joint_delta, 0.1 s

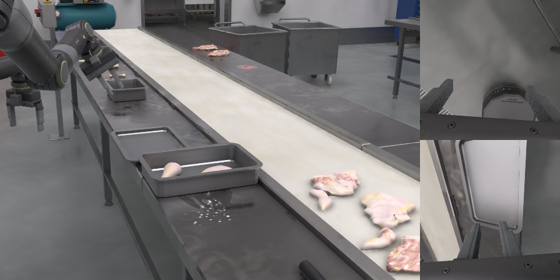R joints 55 -12 53 -25 -84 152, 727 -70 1063, 45 -25 -86, -61 62 -50, 28. L joints 43 8 49 10 -92 5, 641 236 920, 0 0 -100, 0 -100 0, 110. Torso joints 878. Camera -651 -1046 1455, 86 40 -32, 42 -91 1

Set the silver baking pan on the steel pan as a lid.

R503501504502493497500 L501501506501492501500 T479
